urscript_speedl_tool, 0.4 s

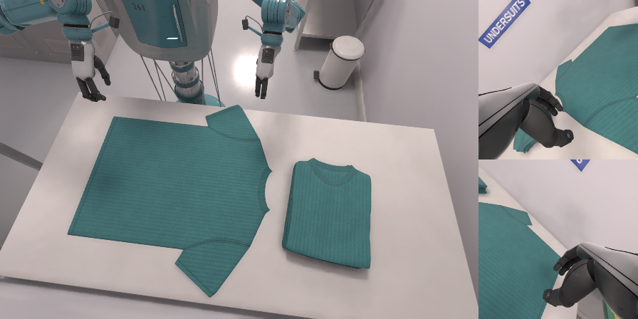R -398 554 465, 0 100 0, -12 0 -99, 41, tips 15 19 124, 21 74 125, 4 75 125. L 79 616 530, 0 100 0, 12 0 99, 41, tips 15 -19 124, 21 -74 125, 4 -75 125. Base. Camera 860, 1 92 40, 100 -1 0

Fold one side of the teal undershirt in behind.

speedl(in_tool([-0.114, -0.055, 0.177, 0.00, 0.00, 0.00]), a=5) # right
rq_move(171) # right
set_thumb([0.000, 0.013, 0.000]) # right
set_index([0.000, -0.006, -0.001]) # right
set_middle([0.000, -0.004, -0.001]) # right
speedl(in_tool([0.059, 0.015, 0.149, 0.02, 0.00, 0.00]), a=5) # left
rq_move(172) # left
set_thumb([0.000, -0.013, 0.000]) # left
set_index([0.000, 0.008, -0.002]) # left
set_middle([0.000, 0.004, -0.001]) # left
set_base([0.000, 0.000, 0.000])
